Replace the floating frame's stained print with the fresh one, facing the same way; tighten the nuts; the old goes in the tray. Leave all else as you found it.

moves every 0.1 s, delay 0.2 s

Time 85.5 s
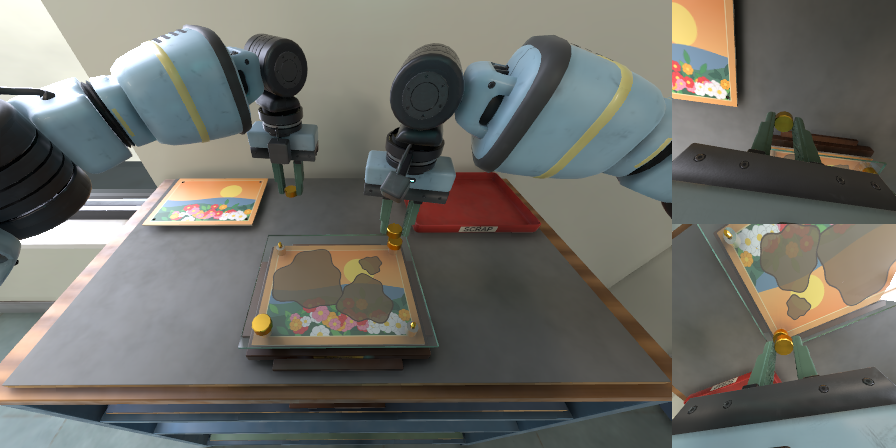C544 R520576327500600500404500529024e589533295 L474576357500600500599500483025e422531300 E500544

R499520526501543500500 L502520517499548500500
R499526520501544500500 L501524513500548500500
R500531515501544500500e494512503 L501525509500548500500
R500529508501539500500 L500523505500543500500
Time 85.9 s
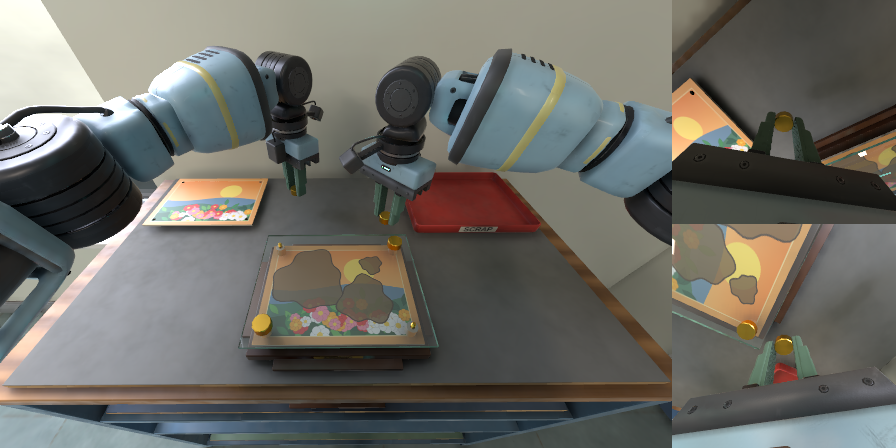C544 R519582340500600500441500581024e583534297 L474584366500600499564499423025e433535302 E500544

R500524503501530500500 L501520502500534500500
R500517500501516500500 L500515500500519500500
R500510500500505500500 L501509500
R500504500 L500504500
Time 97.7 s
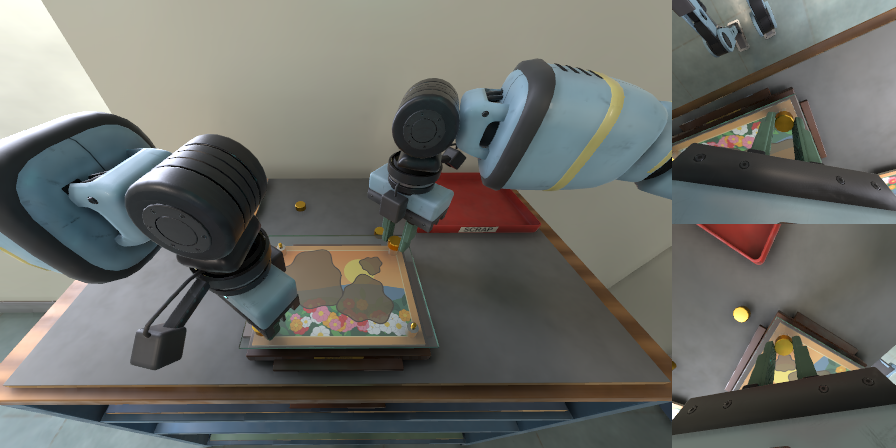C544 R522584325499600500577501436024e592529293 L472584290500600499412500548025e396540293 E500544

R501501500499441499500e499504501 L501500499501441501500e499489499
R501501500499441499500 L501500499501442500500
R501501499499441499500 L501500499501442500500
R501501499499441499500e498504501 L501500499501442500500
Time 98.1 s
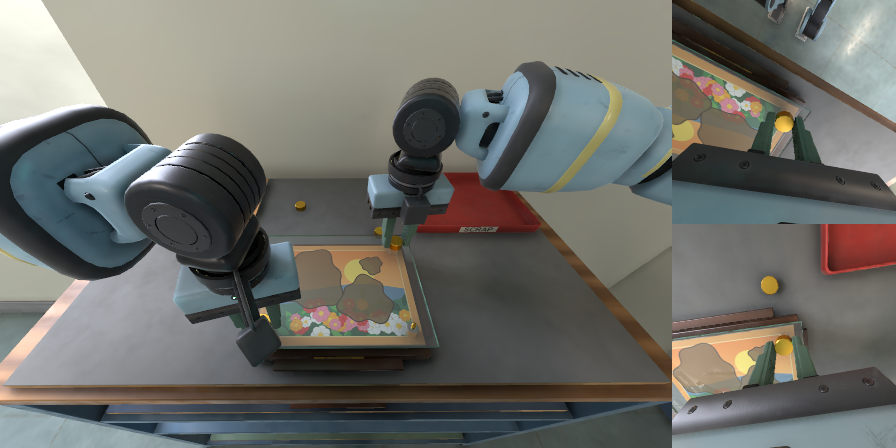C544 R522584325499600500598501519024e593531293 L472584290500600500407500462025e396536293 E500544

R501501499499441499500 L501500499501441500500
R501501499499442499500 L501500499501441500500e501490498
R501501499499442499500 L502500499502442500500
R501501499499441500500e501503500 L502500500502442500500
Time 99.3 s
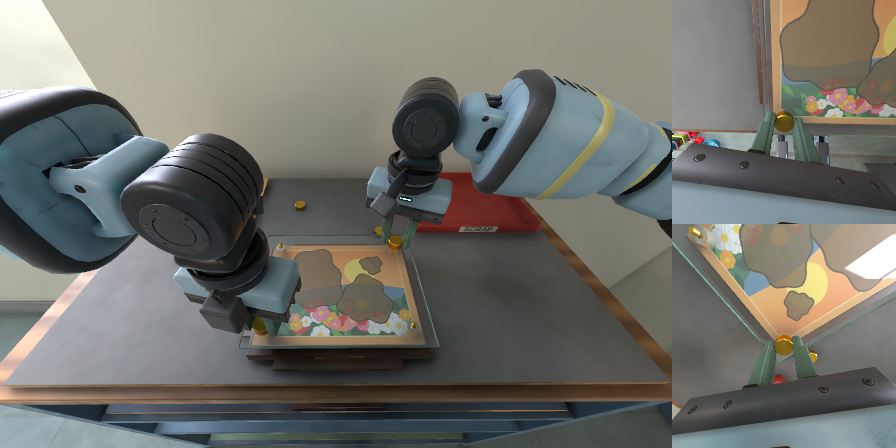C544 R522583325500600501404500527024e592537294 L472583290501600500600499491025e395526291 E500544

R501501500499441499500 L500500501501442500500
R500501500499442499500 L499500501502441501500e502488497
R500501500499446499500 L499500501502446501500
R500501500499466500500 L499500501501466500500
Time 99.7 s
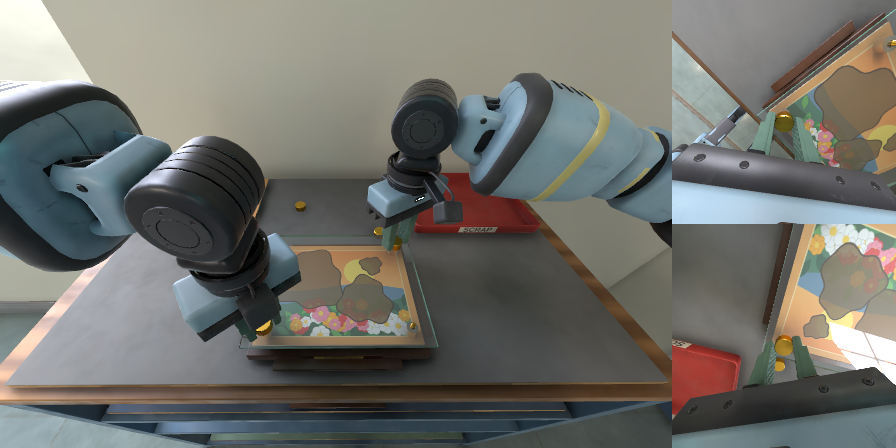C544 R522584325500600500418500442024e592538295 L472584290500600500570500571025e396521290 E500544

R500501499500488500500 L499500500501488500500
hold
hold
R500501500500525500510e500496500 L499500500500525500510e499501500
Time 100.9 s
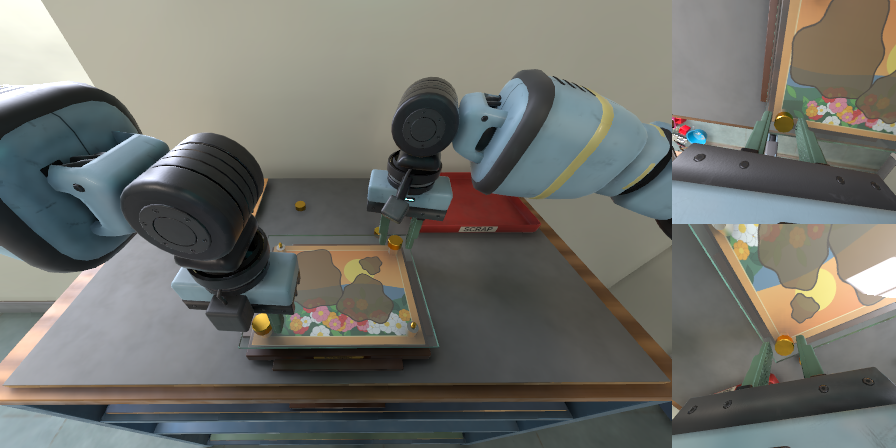C544 R522584325500600500406500533034e592537294 L472583290500600500599500484034e395524290 E500544

R500500500500558500500 L500500500499558500500
R500500500501558500500 L501500499499558500500
R500500500501558500500e500495499 L501500499499558500500e501508502
R500500500501559500500 L500500500499559500500
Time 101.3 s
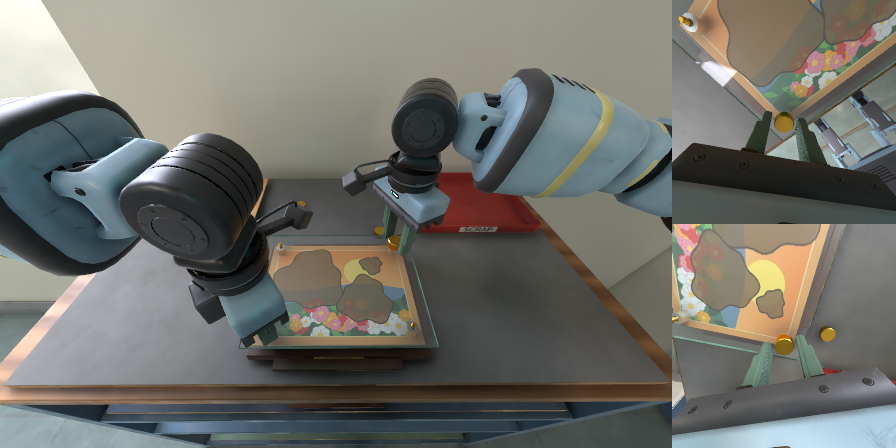C544 R522584325500600500467500594034e592536294 L472583290501600500550500413034e395528291 E500544

R500499500501559500500 L500500500499559501500
R499500500501559501500e500495499 L500500500499559501500e503506502
R500500500501558501500 L500500500499558500500
R501500500501559500500e499492499 L500500500499558500500
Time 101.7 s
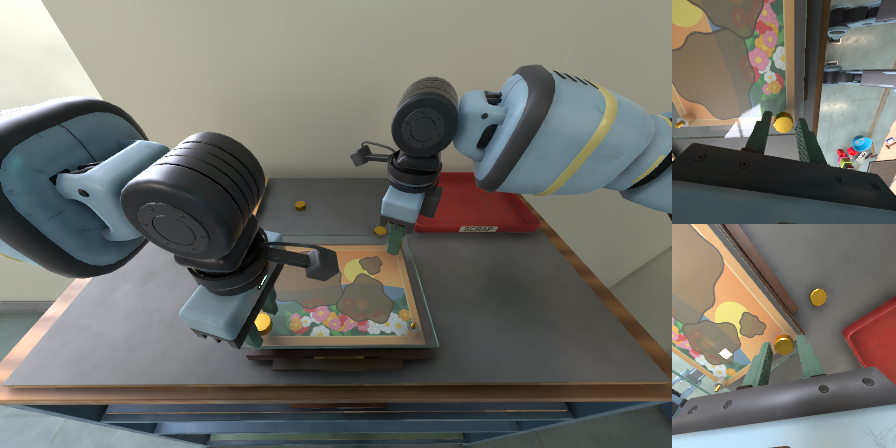C544 R522583325500600500553500585034e592534294 L472583290500600500464500407034e395533292 E500544

R500500500500559500500 L500500500499558500500
R499499500501558501500 L500500500499559500500e500506501
R500500500501558500500 L500500500499559500500
R501500500501558500500 L500501500499558500500
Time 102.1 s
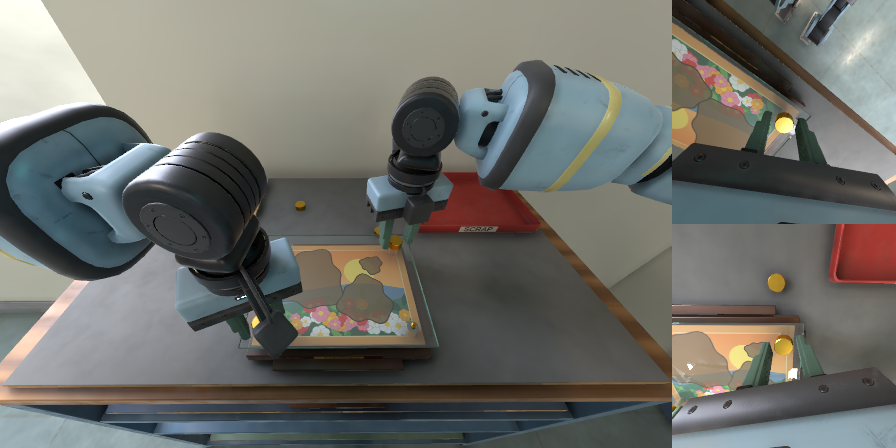C544 R522584325500600500599500512034e592531293 L472583290500600500405500469034e396536293 E500544

R500501500501558501500e499494499 L500501500499558500500
R500500501501559501500 L500500500499559500500e501506501
R500499500501559501500 L500499500499559501500
R500499500501558500500 L500499501499558500500
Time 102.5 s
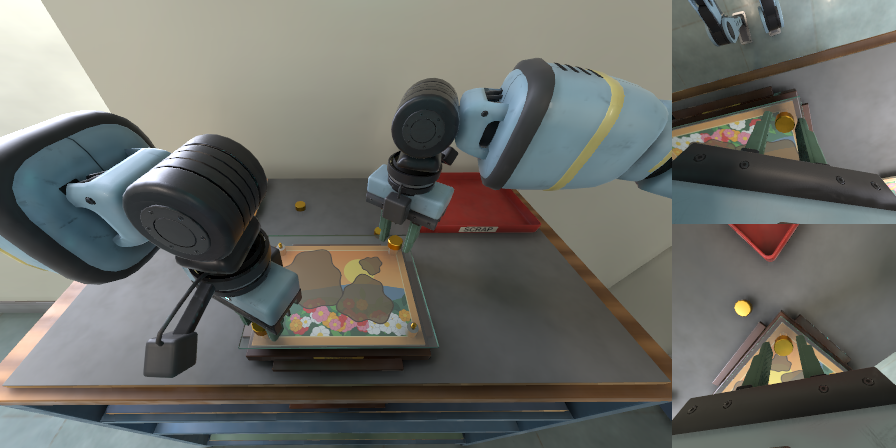C544 R522584325500600500572500431034e592529293 L472583290500600500417500555034e396539293 E500544

R500500500500555500500e499494499 L500501500499554500500e499504500
R500500501500534500500 L500500500499534500500
R500500500500512500500
hold
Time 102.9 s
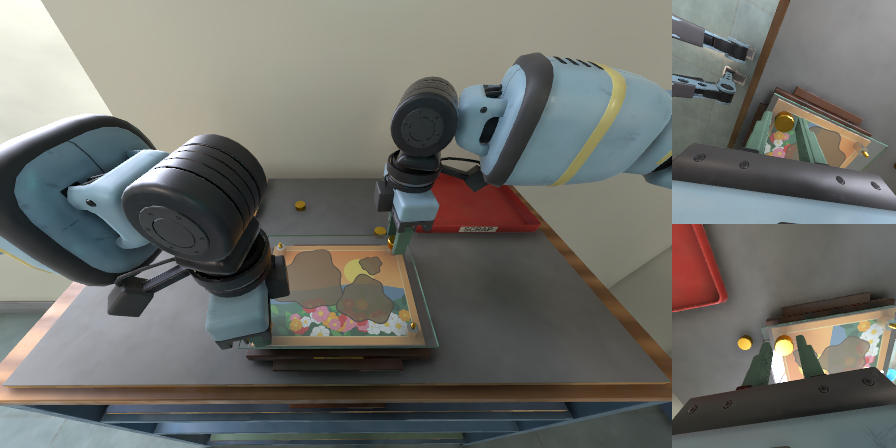C544 R522584325500600500498500400034e592526293 L472584290500600500483500599034e397542294 E500544

L500500500500500500500
hold
R500500500500495500481 L500500500500496500481
R500500500500475500500 L500500500501475500500
R500500500500453500500 L500500500501453500500
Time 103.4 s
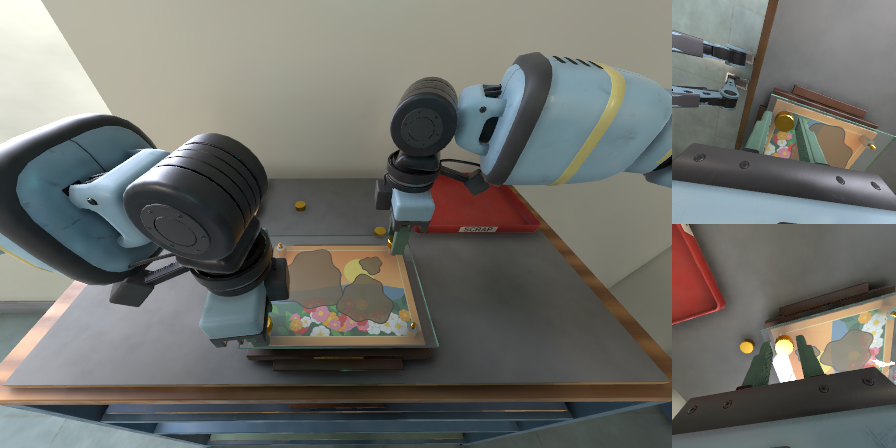C544 R522584325500600500495500400034e591526293 L472583290500600500487500599034e397542294 E500544

R501500500499443500500e501506501 L500500500501443500500
R500500500499442500500 L500500499501442500500
R500500500499442500500e500504501 L500500499502441500500e500491499
R500500500499442499500 L500500499501442501500
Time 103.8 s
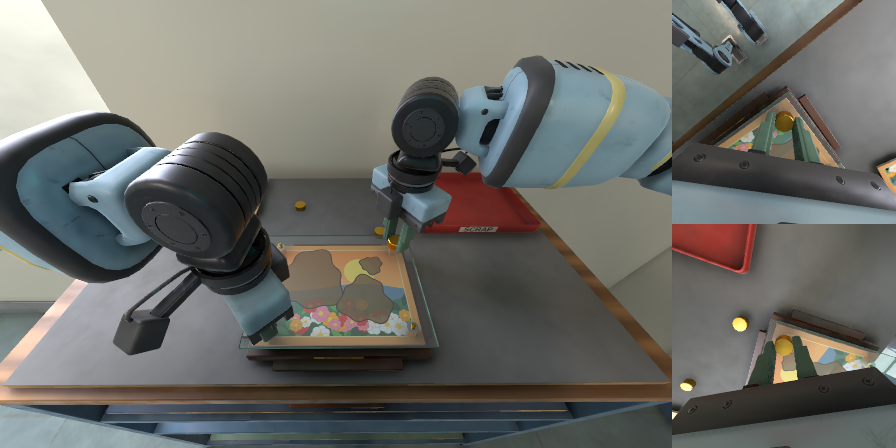C544 R522584325500600500560500420024e592528293 L472583290500600499426500567025e397541294 E500544

R500500500499441499500 L500500499501442501500e499490499
R500500499499441499500 L500500499501441500500
R500500499499442499500 L501500499501441500500
R500500499499442499500e499503501 L501500499501442500500e500491499
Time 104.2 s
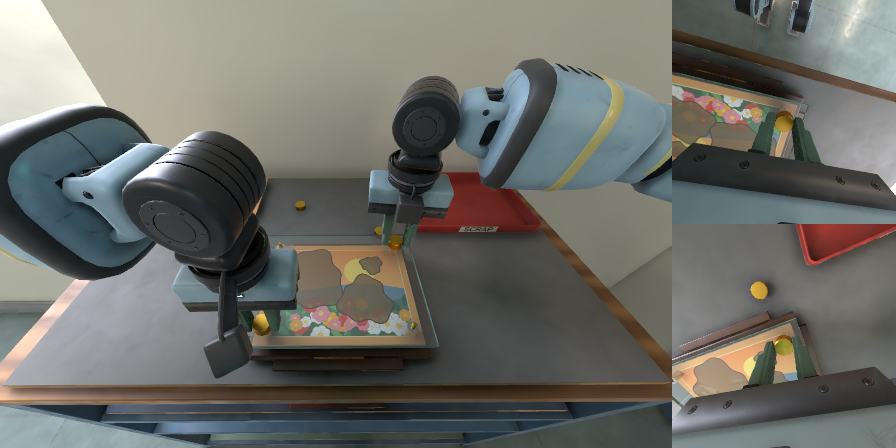C544 R522583325500600500600500497024e592530293 L472583290500600500401500485025e396537293 E500544

R500500499499441499500 L501500499501441500500
R501500499499441499500 L501500499501441500500
R501500499499441499500e499505501 L501500499501442499500e499490497
R501500499499441499500 L501500499502442499500
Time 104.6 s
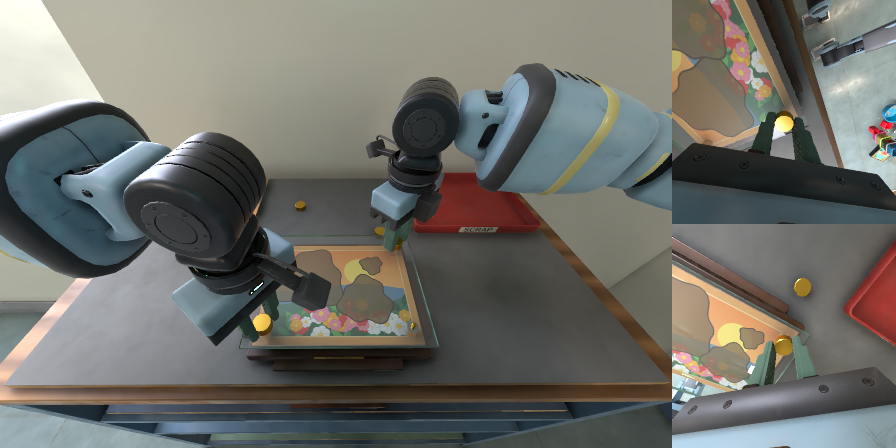C544 R522584325500600500566500575024e592533294 L472583290500600499450499413025e395534292 E500544

R500500499499441500500e499503501 L501500500502441500500
R500500499499442500500 L501500500502441500500
R501500499498442499500e499502501 L501500500502441500500e502489498
R501500499498441499500 L501500500502442500500
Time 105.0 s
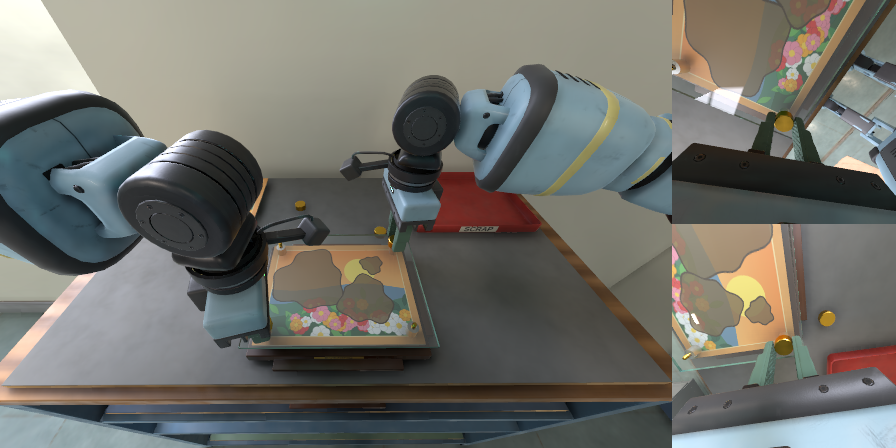C544 R522583325500600501482499598024e592534294 L472583290500600499536499407025e395530291 E500544

R501501499499441499500 L501500501502442500500
R500501499499442500500e500503501 L501500501502441500500e502489498
R500501499498442499500 L500500501501441501500
R500501499498441499500 L500500501501442501500
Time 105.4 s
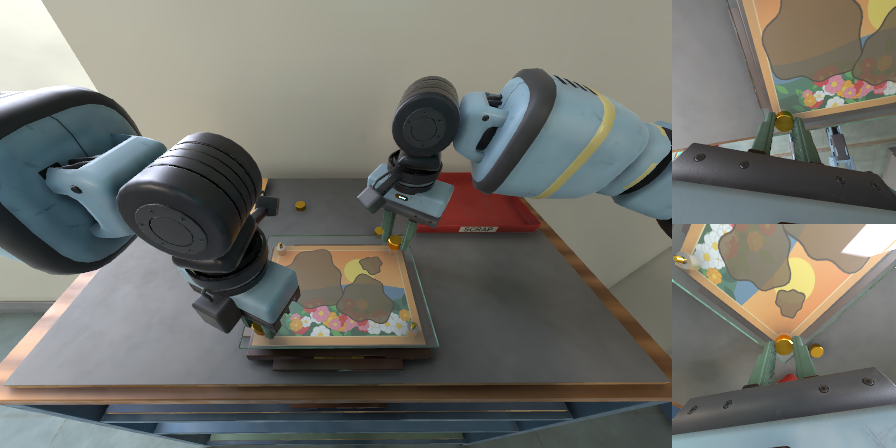C544 R522583325500600501412500548024e592537294 L472583290501600500595499469025e395526291 E500544

R500501499498441499500e500502500 L500500501502441501500e503489498
R500501499499441500500 L500500501502441501500
R500501499499442500500 L499500501501442500500e502487496
R500501499499445499500 L499500501501445500500
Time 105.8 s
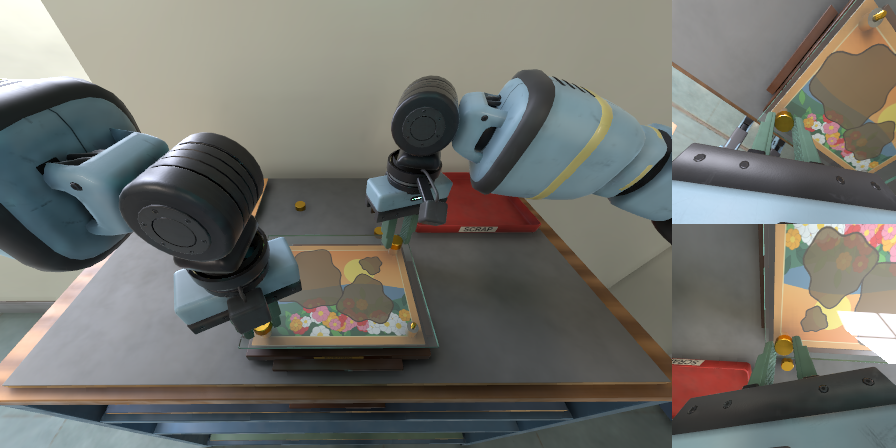C544 R522583325500600500407500462024e592538295 L472583290500600500584500555025e395522290 E500544

R500501499499466499500 L499500501501465500500
R500501499499488500500
hold
hold
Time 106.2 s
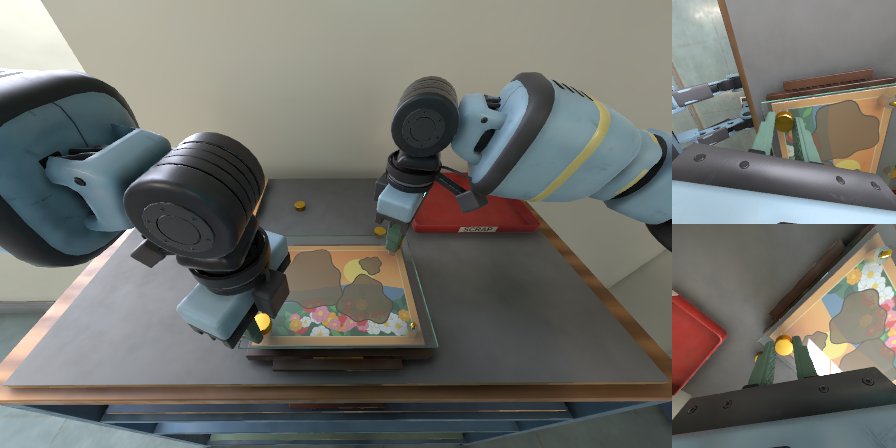C544 R522583325500600501448501415024e592539295 L472583290500600499535500594025e396518288 E500544

R500501499500525500510e500498500 L499500500501525500510
R500501499500550500500 L499500500500550500500e499508502
R500500500500559500500 L499500500499558500500
R500499501501559500500e501495499 L500500501499558500500
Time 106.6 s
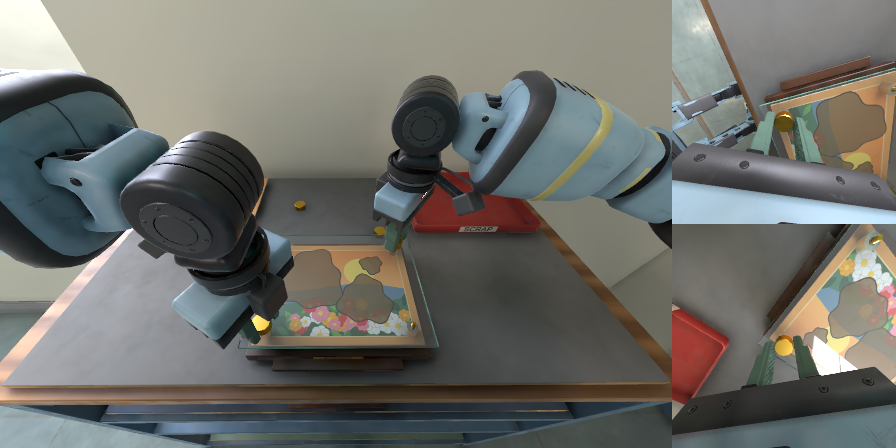C544 R522583325500600500429500430033e592538295 L472583290500600500557500582034e396518289 E500544

R500500500501558500500 L500501501499558500500
R500500500501559501500 L500500500499559500500e499508502
R500500500501559501500 L500500499499559500500
R500500500501558500500e501495499 L501499500499558500500
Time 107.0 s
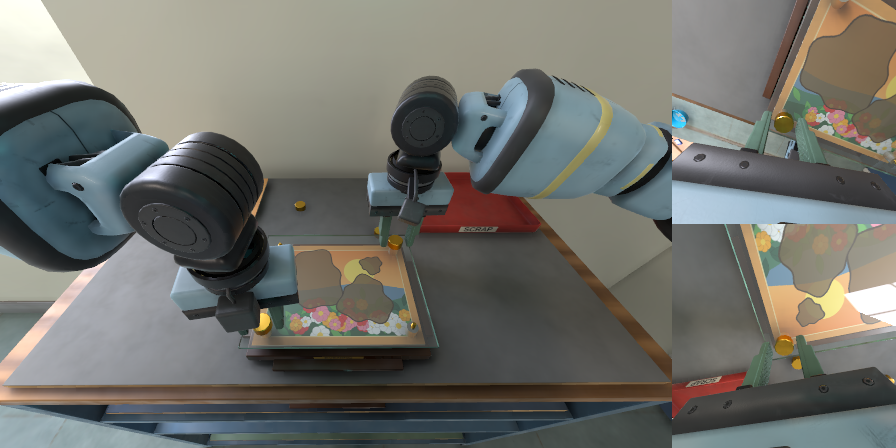C544 R522583325500600500401500512034e592537295 L472583290500600500600500507035e395523290 E500544

R500500500500559500500 L501500500499558500500
R500500500500559500500e501495499 L500500500499558500500
R500500500501559500500 L500500500499559500500e500509502
R500499500501558500500 L500500500499559500500
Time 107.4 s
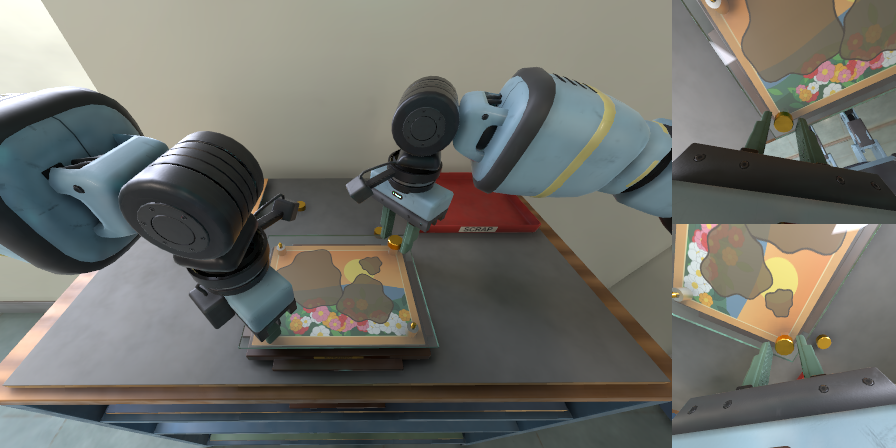C544 R522583325500600500447500585034e592536294 L472583290501600500568500427035e395527291 E500544

R500500500501558500500 L500500500499558500500e502508502
R500501500501559500500 L500501500499558500500
R500500500501558501500e500494498 L500500500499558500500e501507502
R500500500501558501500 L500500500499559501500
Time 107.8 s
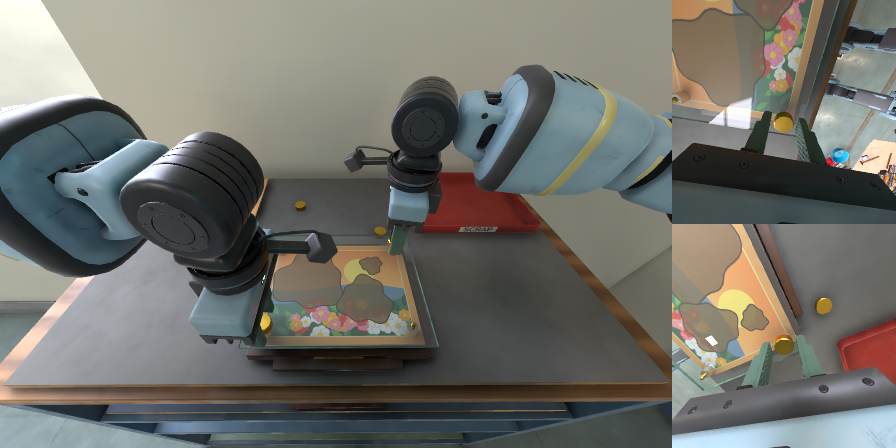C544 R522583325500600500533500594034e592534294 L472583290501600500486500401035e395532292 E500544

R500499500501559500500 L500499500499559500500e503507502
R500500500500559500500e500494499 L500500500499559500500
R500500501500559501500 L500501500499558500500
R500499501501559501500 L501500500499558500500
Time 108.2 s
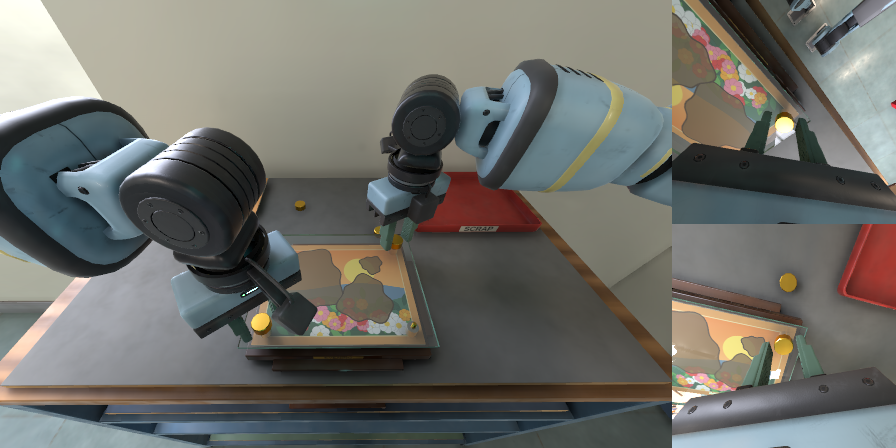C544 R522583325500600500594500534034e592532294 L472582290500600499414499449035e396534293 E500544

R501501500501558500500e499493499 L500501500499558500500
R500500500501558500500 L500500500499559500500
R499500499501559500500 L499500500499559500500e502506501
R500500500501558501500e499494499 L500500500499558500500
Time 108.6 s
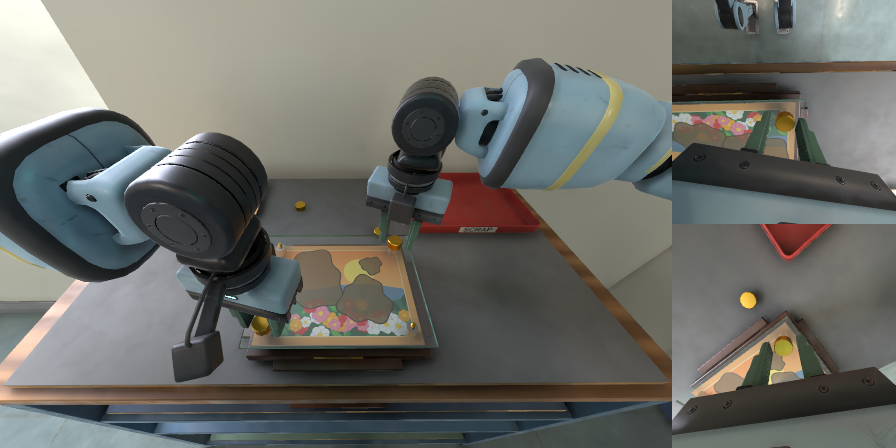C544 R522584325500600500585500448034e592530293 L472583290500600500406500534035e396539294 E500544

R501500500501558501500 L500499500499558500500
R501499500501555500500 L501499500499555500500
R500500500500534500500 L500501500499534500500
R499500501500512500500 L500501500500512500500
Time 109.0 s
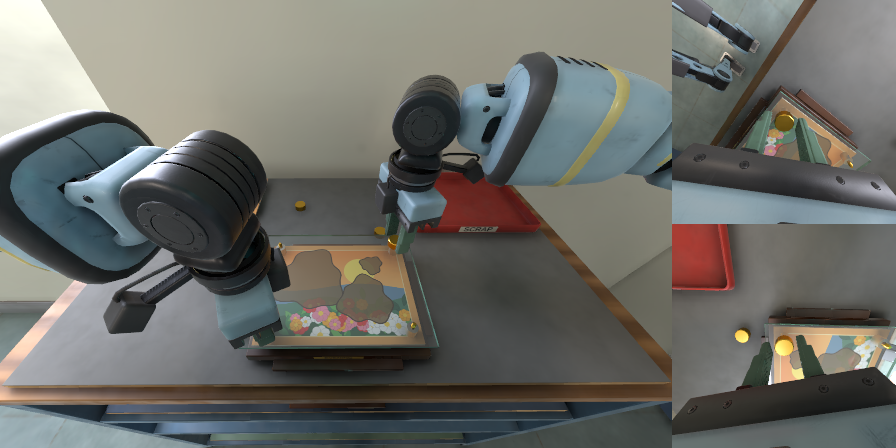C544 R522583325500600500514500401034e592527293 L472583290500600500466500594035e397541294 E500544

R500500500 L500500500
hold
hold
hold
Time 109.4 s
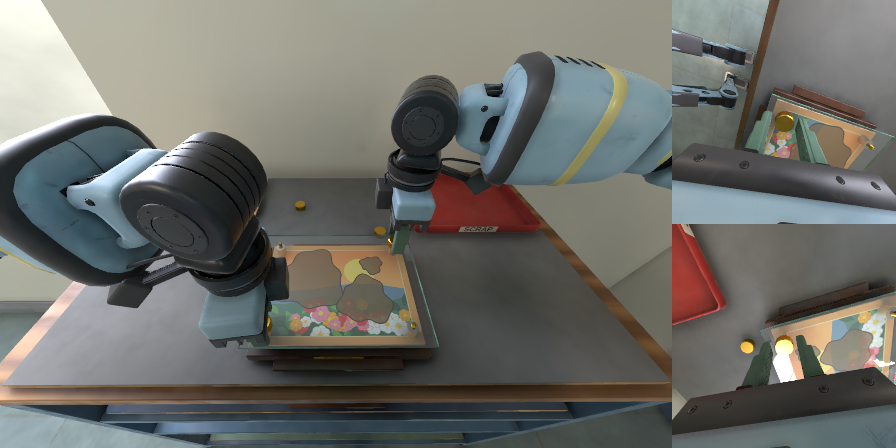C544 R522583325500600500494500400034e592526293 L472583290500600501487499599035e397543294 E500544

R500500500500475500481e500500500 L500500500500475500480e498493499
R500500500499450500500 L500500500501450500500
R500500500499442500500e500504501 L500500500501442500500
R500501500499442500500 L500500499501442500500
R500501499499442500500 L500500499501442500500e499493499
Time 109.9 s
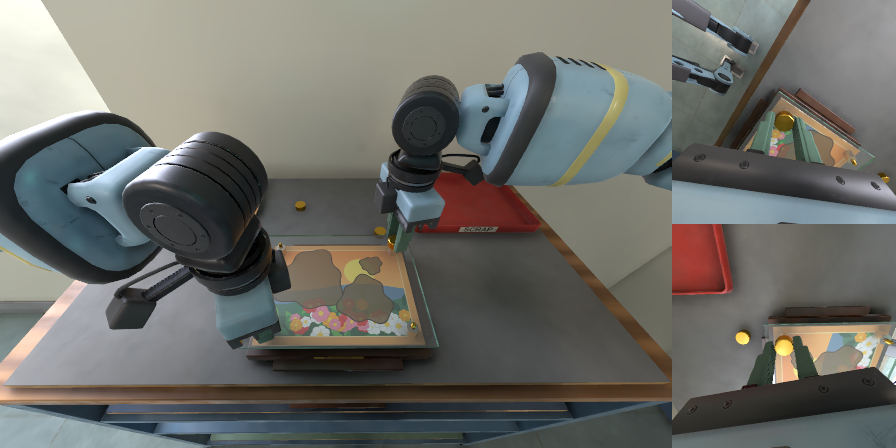C544 R522583325500600500531500405025e592527293 L472583290499600500451499587025e397541294 E500544

R500501499499442499500 L500500499501442500500
R500501499499441499500e499505502 L500500499501442500500e499492499
R500501499499441499500 L500500499501442500500
R500501499499441499500 L501500499501441500500e499490499
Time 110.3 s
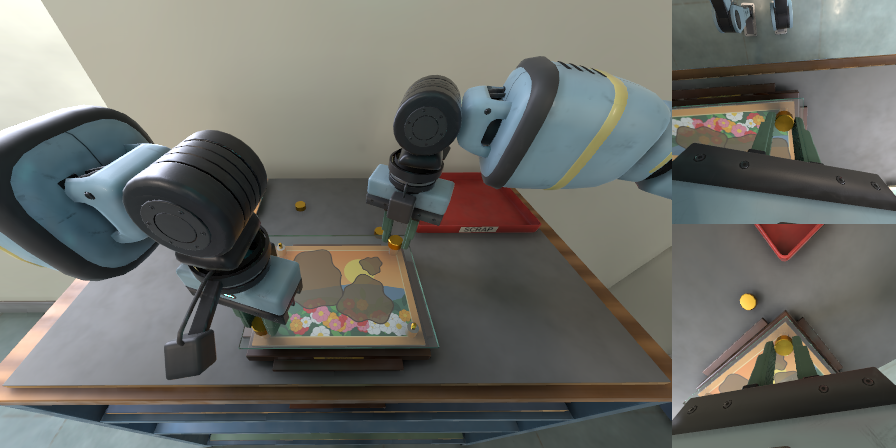C544 R522583325499600501593501463024e593530293 L472583290500600500402500517024e396538293 E500544

R500501499499441499500e500505501 L501500499501441500500
R501501499499442499500 L501500499501442500500
R501501499499441499500 L501500499502442500500
R501501499499441498500e498502502 L501500499502442500500
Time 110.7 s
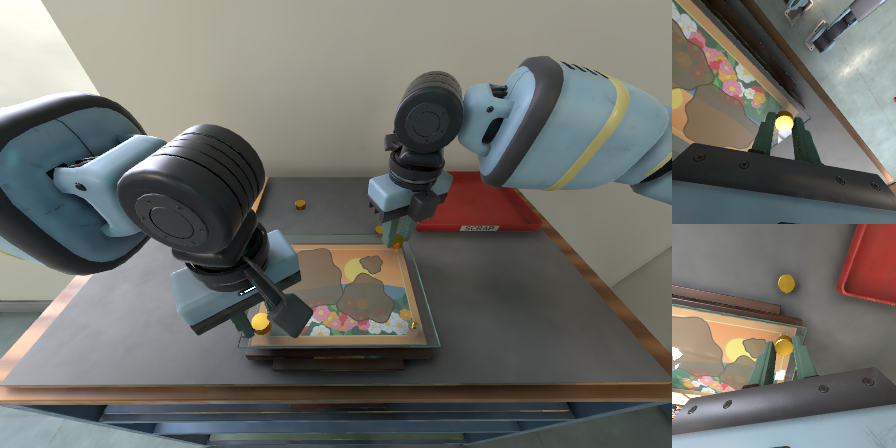C544 R522582325499600501587501550024e593532293 L472582290500600499425499434024e396533292 E500544

R501501499499441499500 L501500499502441499500
R501501499499442499500 L501500500502441499500
R501501499499442499500e499503501 L501500500501442500500e499491498
R501501500499441499500 L501500500501442500500
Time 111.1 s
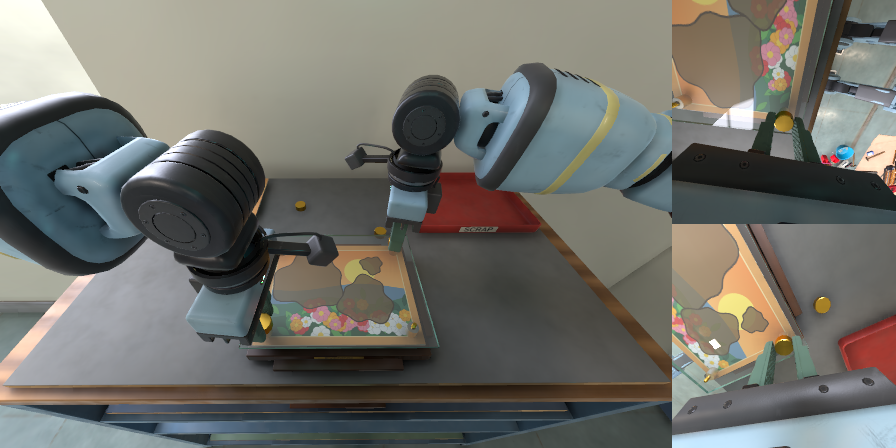C544 R522583325499600500516500599024e592534294 L472583290500600500503500400024e395531292 E500544

R501501500499441500500 L501500500502442500500e502490498
R501501500498441499500 L501500501502441500500
R501501500499442499500e499502501 L501500501501441500500e502487497
R501500500499442499500 L500500501501441500500
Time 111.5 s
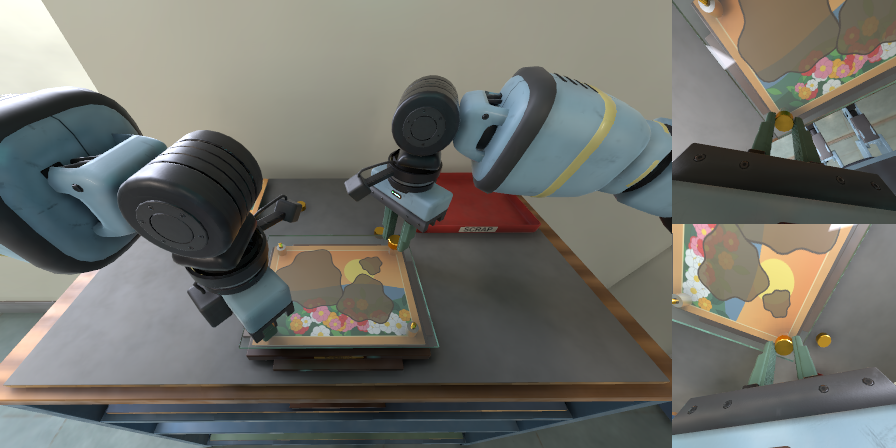C544 R522583325500600500433499574024e592536294 L472583290501600500579499439024e395527291 E500544

R501500500499441499500 L500500501502442501500
R500500500499441500500e500501500 L500500501502442501500
R500499500499441500500 L500499501501441500500
R500499500499442500500 L499499501501441500500e500489496
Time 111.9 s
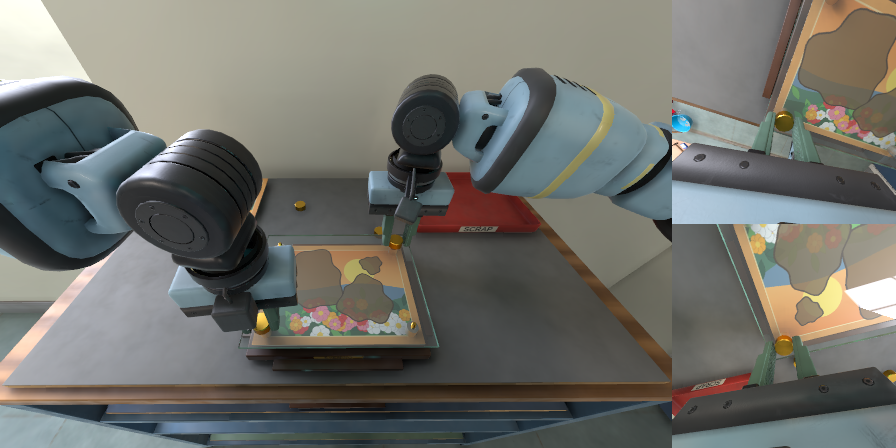C544 R522583325500600500400500495024e592538295 L472583290500600500597500524024e395522290 E500544

R500499500499446500500 L499499501502446500500
R500499500500466500500 L499499500502466500500
R500499500500488500500 L499499500
hold
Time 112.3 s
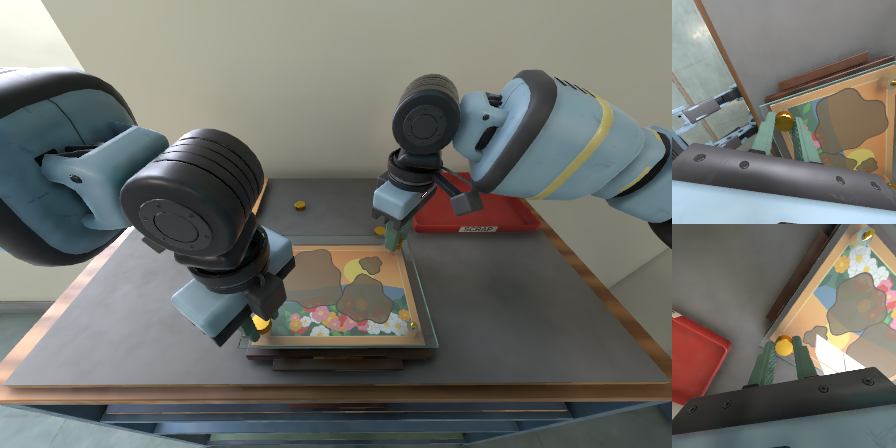C544 R522582325500600500439500420024e592539295 L472582290500600500545500589024e396518288 E500544

hold
R499494500 L499494500
R499489502500503500500 L499488502499503501500
R499486510500516500500e495489501 L500485513499517501500
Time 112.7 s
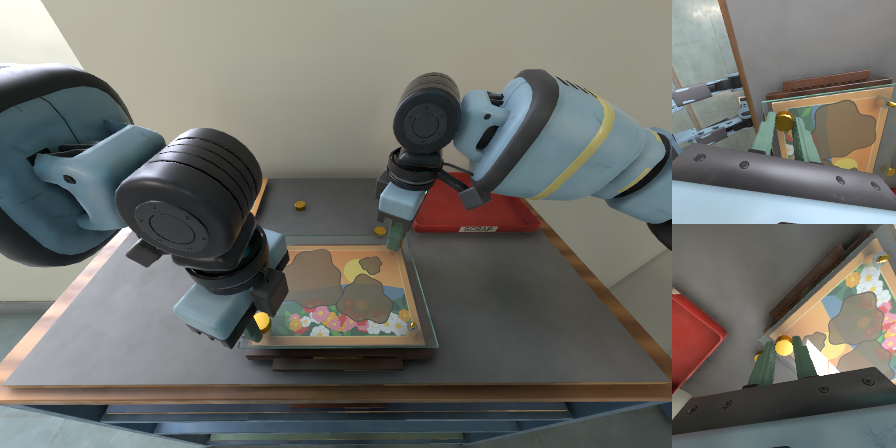C544 R522582325500600500448500414024e592539295 L472582290500600501535499594024e396517288 E500544

R499487519500530500500e491487502 L502487525499533500500
R498491526501539500500 L502491534499542500500e504513507
R498495530501542500500 L502496538499545500500e505518509
R498498530501542500500 L502499538499545500500e507514508
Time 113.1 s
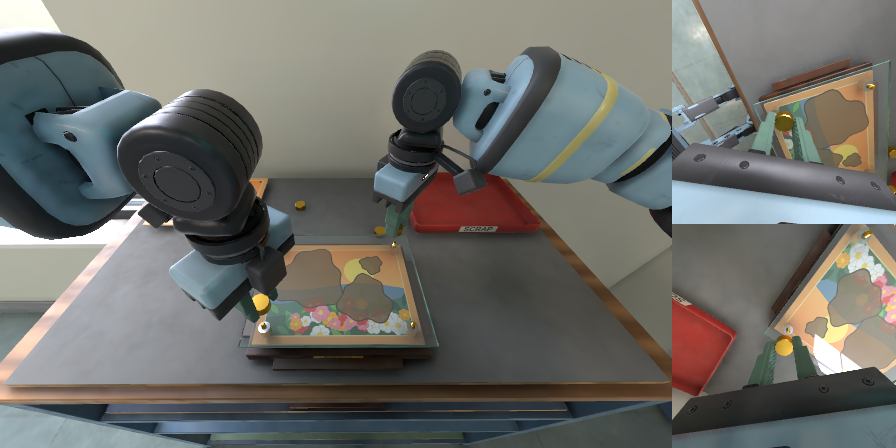C544 R522577329500600500429500429024e589535296 L472577296500600500558500581024e396517289 E500544

R498497530501541500500 L503498538500545500500
R498500529501541500500 L502500537500545500500
R498501530501541500500 L502500538499545500500
R498504529501541500500e477496504 L502501538499544500500e514509508
